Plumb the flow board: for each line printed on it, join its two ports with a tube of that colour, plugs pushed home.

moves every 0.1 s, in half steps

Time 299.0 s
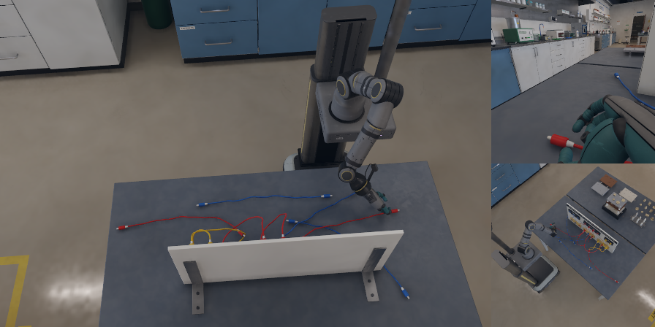C557 R625885447572568513519499402014t514521590i514558592m505537562e612794506

R533520481
R535524478
R525530485
R514536491
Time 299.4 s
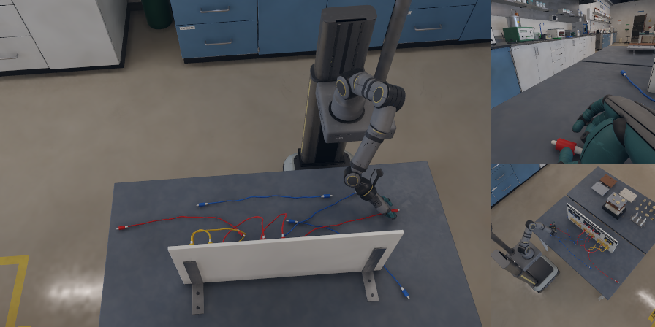C557 R630889444572568514519500402014t514521590i514558592m505537562e614797504

R504534496
R500526498
hold
R500508500
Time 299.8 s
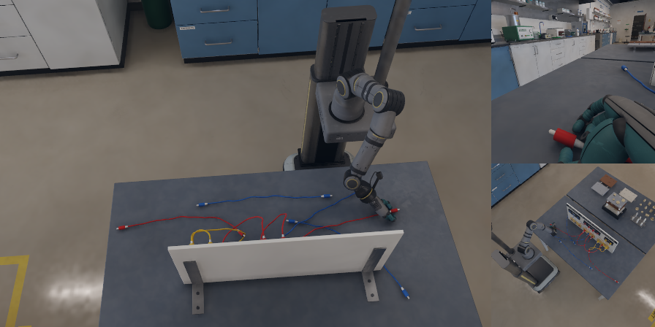C557 R630893443572568513519500402014t514521590i514558592m505537562e614800502

Rm500499500
Rt500502500i500497500
Rt501504500i501495500
Rt501504500i501495500m500500501
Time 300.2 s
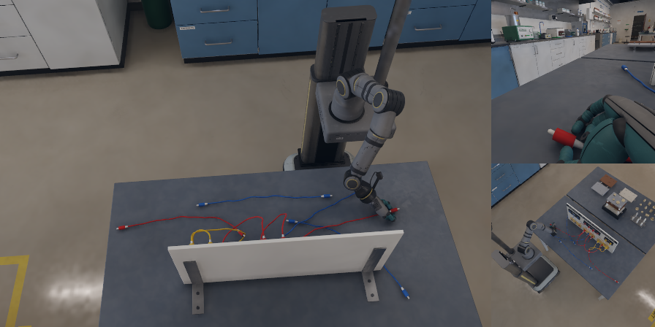C557 R630893443572568513519500402010t514523590i515555592m505536562e614800501

Rt501504500i501495500
Rt500499500i501495500
Rt499497500i500495500
Ri500495500
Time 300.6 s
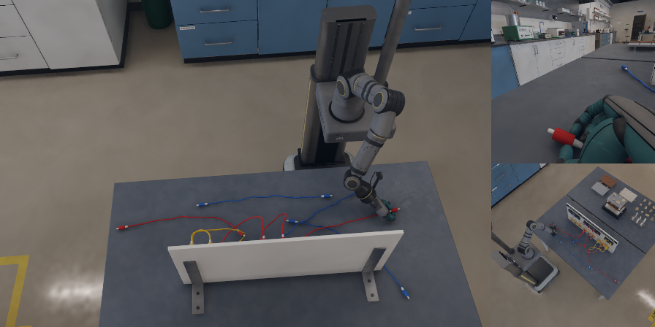C557 R630893444572568513519500402007t515523590i515549592m506536562e614800501

Ri500495500
hold
Rt500506499i501495497m500500499
Rt501513496i502490493m500500497
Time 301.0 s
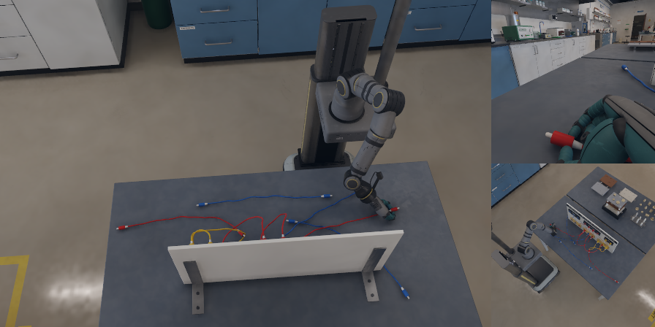C557 R630893444572568513519500402005t514523590i516545592m506536562e614800501

Rt502517493i503487490
R498498500t501512495i502490494m500500497
R498486500t501507497i501493496
R498468500m500500497
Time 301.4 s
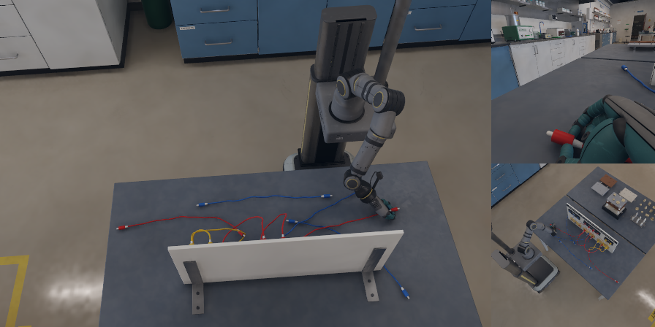C557 R630892444572568513519500402003t515525591i517546592m506537559e614800502

R500438500t500507497i501492496
R500414500m500500497
R500396500e496436554
R498390500
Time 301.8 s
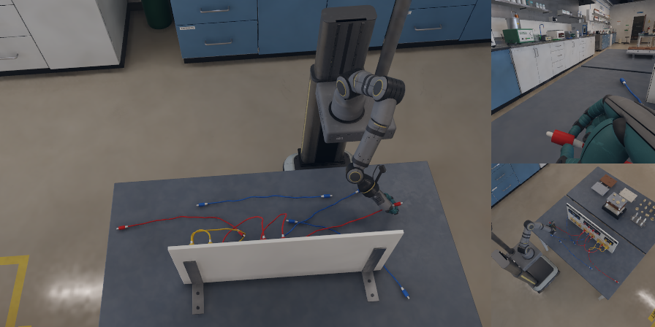C557 R630879444572568513519499402003t514525591i515546592m506537556e613792507

R498388500t501507497m500500498
R498394500t501509496i502490494m500500498
R498422500t501507497i502491496m500500498
R498454500m500501498
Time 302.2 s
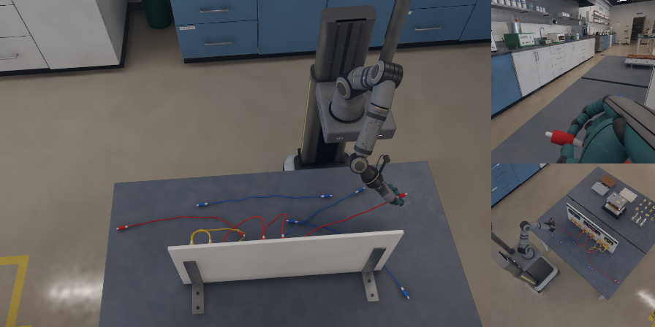C557 R630864444572568513519500402003t514525591i518546593m506537554e611783517

Ri500491495
hold
hold
hold
